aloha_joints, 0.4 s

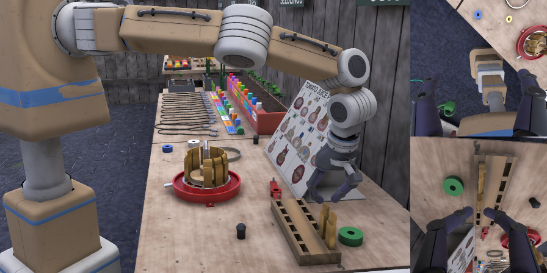R joints 89 76 -119 48 -59 36 -65, 316 -654 127, 22 22 -95, -71 70 0, 16, tips 0 -17 146, 0 16 146. L joints 142 -1 -125 81 -64 57 -102, 396 104 422, 0 0 -100, 0 -100 0, 126, tips 0 75 146, 0 -74 147. Torso joints 587. Base. Camera -453 -960 533, 72 62 -31, 65 -76 -2
[2.486, -0.017, -2.184, 1.415, -1.122, 0.988, -1.774, 1.00, 0.000, 0.075, 0.146, 0.000, -0.074, 0.147, 1.555, 1.323, -2.070, 0.840, -1.023, 0.622, -1.138, 0.13, 0.000, -0.017, 0.146, 0.000, 0.016, 0.146, 0.587, 0.000, 0.000, 0.000]

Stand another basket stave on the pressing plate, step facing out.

[2.486, -0.017, -2.184, 1.415, -1.122, 0.988, -1.774, 1.00, 0.000, 0.075, 0.146, 0.000, -0.074, 0.147, 1.457, 1.306, -2.050, 0.833, -0.930, 0.643, -1.091, 0.05, 0.000, -0.012, 0.146, 0.000, 0.012, 0.146, 0.587, 0.000, 0.000, 0.000]
